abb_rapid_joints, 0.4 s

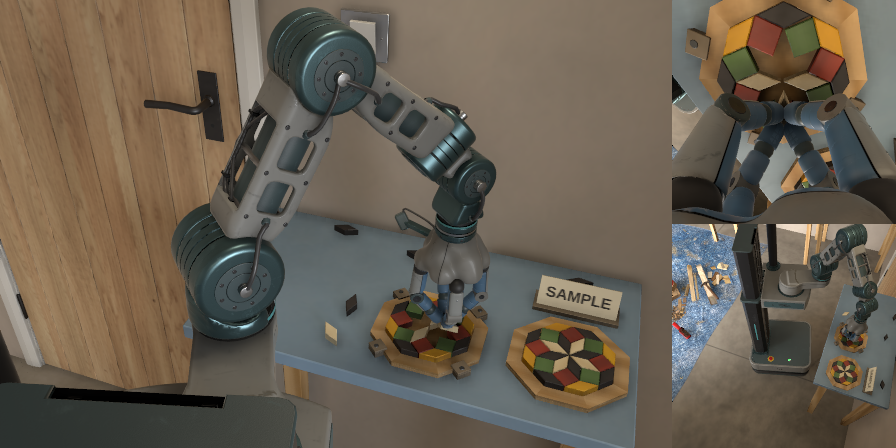R joints -9 68 22 119 0 39 25, 401 -264 863, 0 0 -100, 11 -99 0, 6, tips 0 -13 157, 13 0 157, 0 12 157, -13 0 157. Torso joints 583. Base. Camera -432 -164 1626, 81 7 -58, 8 -100 -1
MoveAbsJ [-9.4,68.1,22.1,118.8,-0.1,39.2,24.8], vmax, fine, tool0;
g_MoveTo 6.2;
Set_thumb [0.0,-12.7,156.7];
Set_index [12.5,0.0,157.0];
Set_middle [0.0,12.4,156.6];
Set_ring [-12.6,0.0,156.7];
Set_torso [583.1];
Set_base [0.0,0.0,0.0];

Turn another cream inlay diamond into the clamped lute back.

MoveAbsJ [-9.5,68.0,22.5,118.9,0.1,38.6,24.9], vmax, fine, tool0;
g_MoveTo 0.0;
Set_thumb [0.0,-1.2,149.9];
Set_index [-5.5,0.0,146.0];
Set_middle [0.0,-4.6,146.1];
Set_ring [4.9,0.0,146.2];
Set_base [0.1,0.0,0.0];
